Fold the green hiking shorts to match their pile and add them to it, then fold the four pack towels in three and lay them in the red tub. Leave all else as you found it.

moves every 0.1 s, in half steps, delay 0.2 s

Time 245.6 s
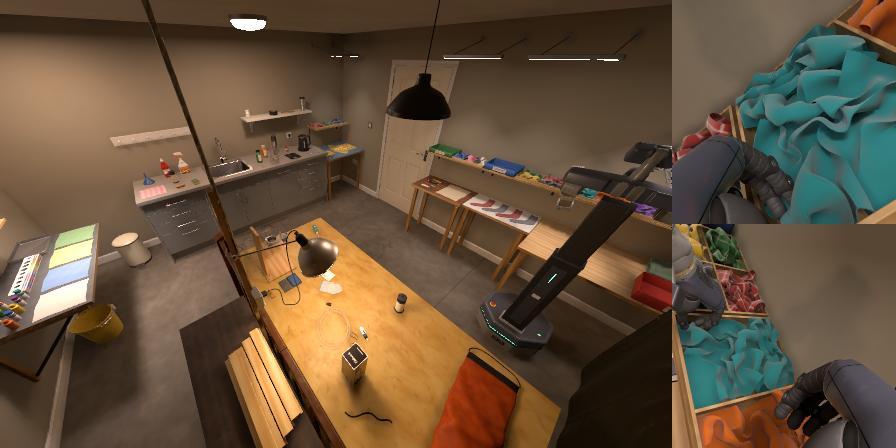C538 R999690609501600500518500598040t515519624i521575625m504574625r488575622l473577609e999691527 L991739665500600500421500438011t515466624i524440626m506441626r490460566l478461559e933736603

L494500496t500495500i500506500m500506499
L493500494t500495500i500506500m500507499
Lt500494499i500507499m500507499
Lt500492499i499507498m500507499
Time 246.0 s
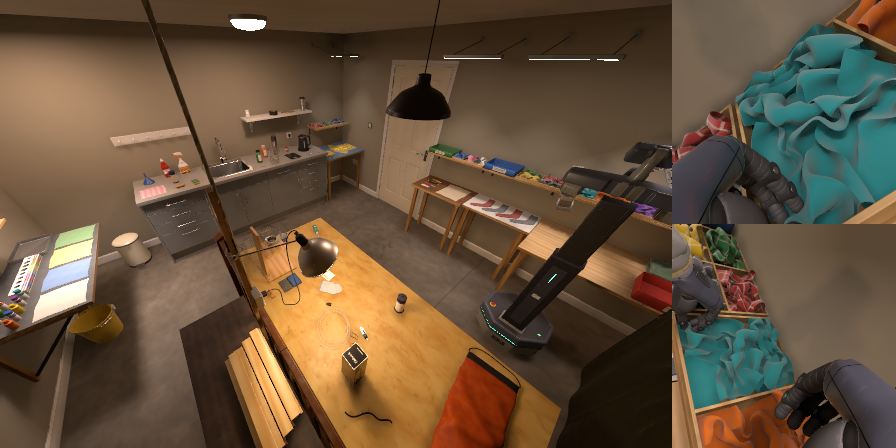C538 R999690609501600500518500598040t515519624i521575625m504574625r488575622l473577609e999691527 L990739664500600500421500438001t515463625i524446626m506447626r490460566l478461559e933737603

hold
Lt502480493i497509497m499510495r500500499l501500499
Lt504463482i494516493m498517489r500500497l501500497
Lt507453471i492522488m497523483
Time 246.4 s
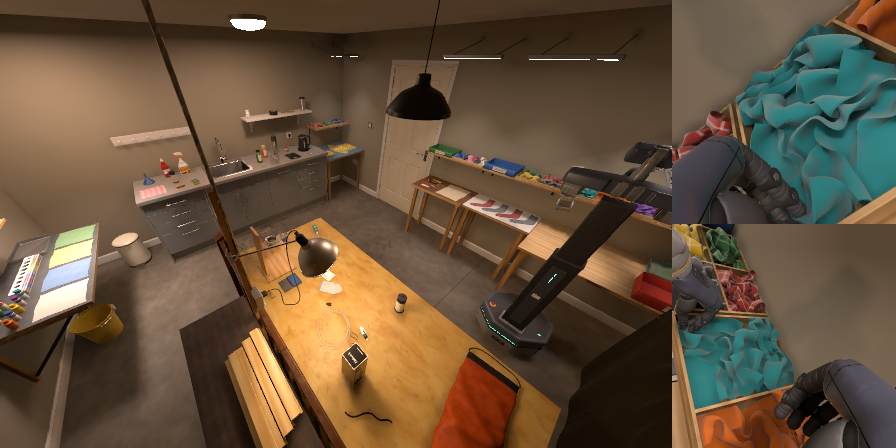C538 R999690609501600500518500598040t515519624i521575625m504574625r488575622l473577609e999691527 L990739664500600500421500438000t515462626i525450626m507449627r490460566l478461559e933737603

Lt506453471m497523484r500500497l501500497
Lt506454472i491521489r500500497l501499498
Lr500500497l501499498
Lm497522485r500500497l500500498
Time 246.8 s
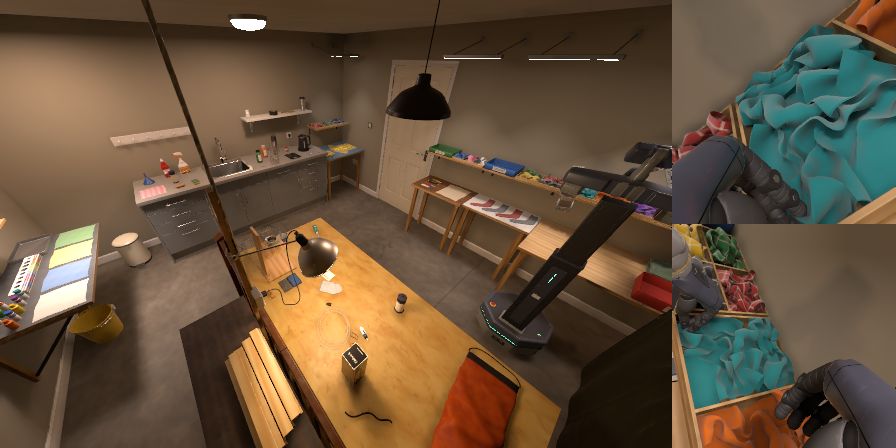C538 R999690609501600500518500598040t515519624i521575625m504574625r488575622l473577609e999691527 L990739664500600500421500438000t515460625i525450626m506450626r490460562l479461556e933737603

Lr500500497l500500498
Rt500499500i500501500m500501500 Li492522488l500500498
Rt500493502i501509502m500506501r500495498l500499500 Lr500499498l500499498
Rt500482502i502517502m500516502r500480487l502485496
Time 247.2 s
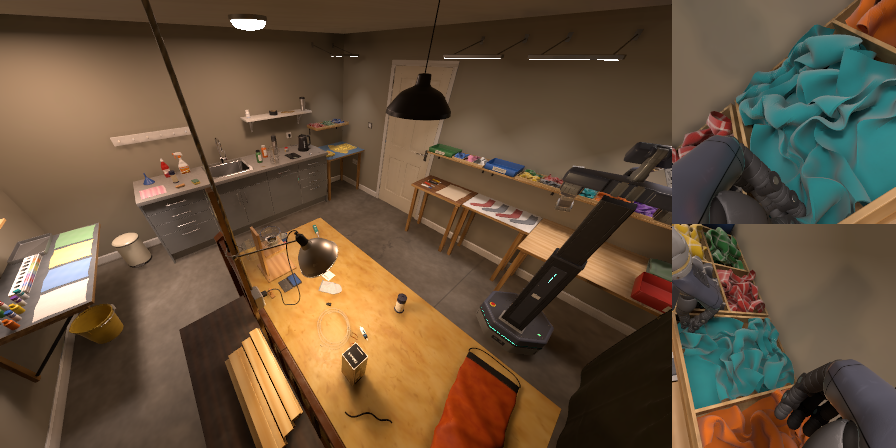C538 R999690609501600500518500598040t515519624i521575625m504574625r488575622l473577609e999691527 L990738664500600500421500438000t515460625i524451625m506451626r490460559l479460553e933737603

Rt500474499i502525499m501525501r501469468l506467481 Lr500499499l500499499
Rt500477497i502522497m502525499r502473454l506465460 Lr500499499l500499499
Rr501486464l502479459
Lr499499499
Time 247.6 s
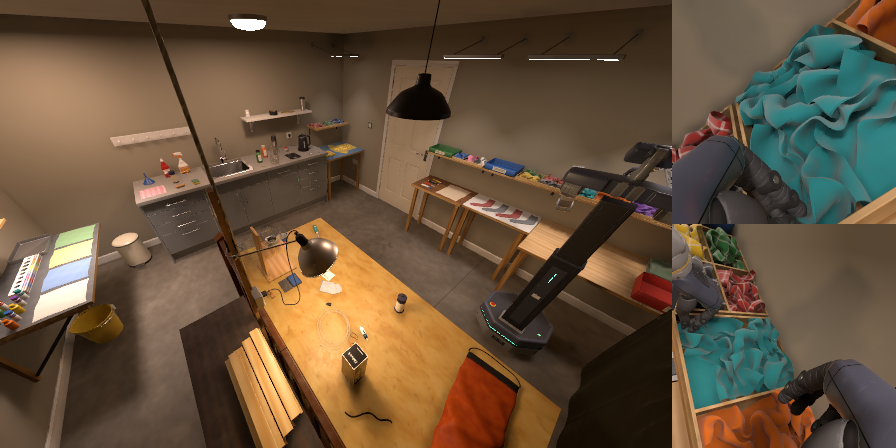C538 R999690609501600500518500598090t515494625i523601626m505599627r489542589l478543589e999691527 L990738664500600500421500438000t515460625i525451625m506450626r490459557l478459551e933737603

Rr501500495l500502490 Lr499499499
Rm500501500r501500498l500501496
R498502501500502500500t500512501i500492501m500492500r500501495l501501497 L499498498r500498499
R496510506500506500500t500516501i500488501m500489500r500501496 L497492499
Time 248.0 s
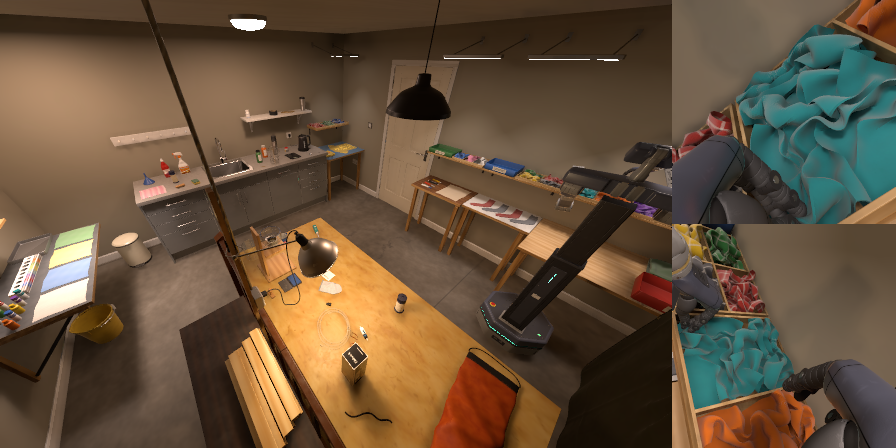C538 R999690609501600500518500598096t515488623i524606624m506606626r490539570l478539561e999691527 L990738664500600500421500438000t515460625i525451625m506450626r490458556l478458551e933737603

R492518512500510500500t500514501i500486501m500489500 L496484500
R492524517500514500500t500512500i500488500m500488500 L496476502
R492530521500516500500t500513500i500489500m500488500 L496472502
R489532524500518500500t500513500i500489500m500488500 L494474502500504500500
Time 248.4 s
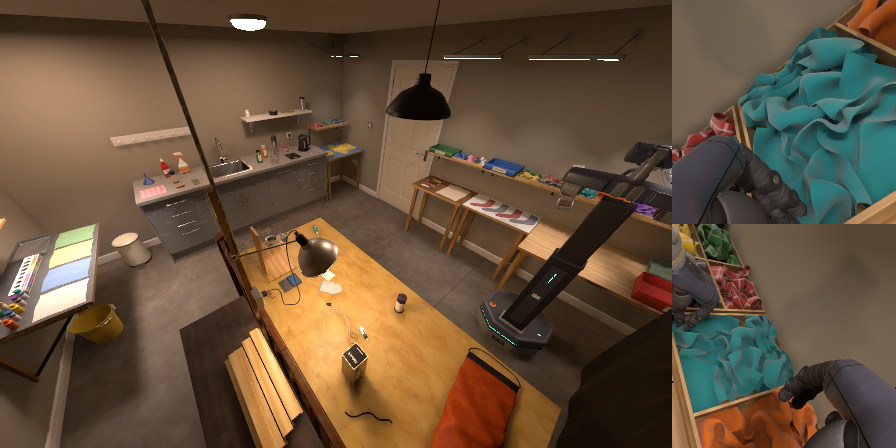C538 R999694612500600500525500597070t515505625i523590626m506592626r490540566l479539560e999693528 L990736665500600500421500438000t515460625i525451625m507451626r490457556l478458551e934735604

R489534524500520500500t500505500i500489500m500488500 L493478503500508500500
R490534524500520500500t500502500i500495500m500495500 L493482503502510499500
R489534524502520499500t500502500i500496500m500495500 L493488503500510500500
R489534524501520497500t500504499i500497499m500498499r500500499 L493488503500512500500
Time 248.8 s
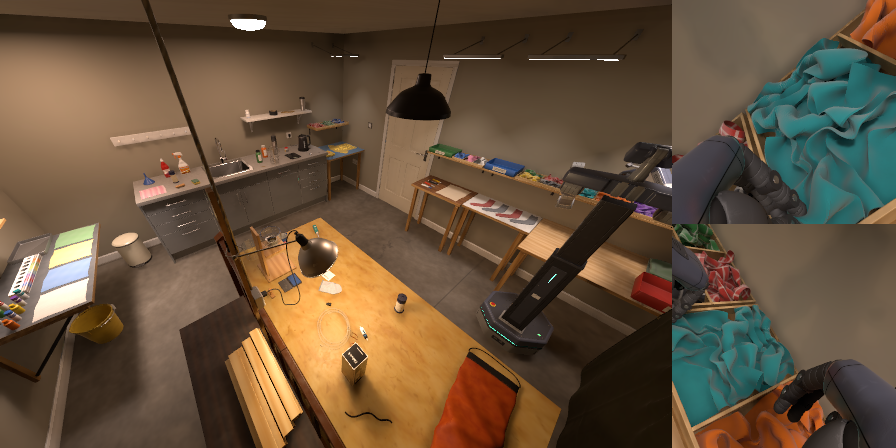C538 R999702618500600500539501592047t515516625i523577626m506578626r490540566l479539560e999696531 L989731666500600500418500442000t515460625i525451625m507451626r490457556l478458551e935733607

R489534524499520498500t501515498i499491499m500492498r500500497l500500498 L493488503500512500500
R491534525500520500500t500503500i500498500m500497500r500500499l500499500 L493490503500512500500
R491534525500518500500t500497501i500502501m500501501r500500501l500500501 L493492503500512500500
R490534524500518500500l500500501 L491492504500510500500
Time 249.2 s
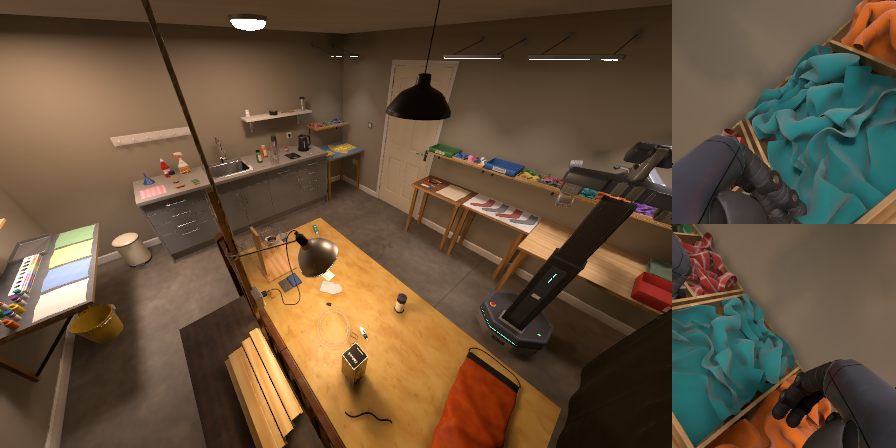C538 R999710625501600500553500585031t515526623i523571625m506572624r490540565l479539559e999699535 L987729667500600500414500450000t515460625i525451625m507451626r490457556l478458551e935731609

R490534524502520499500m500502500 L491492504499510498500
R489534524502520499500 L491492504500512500500
R490534522500520500500e483498520 L490494502500512500500
R490534524500520500500 L490496502500512500500
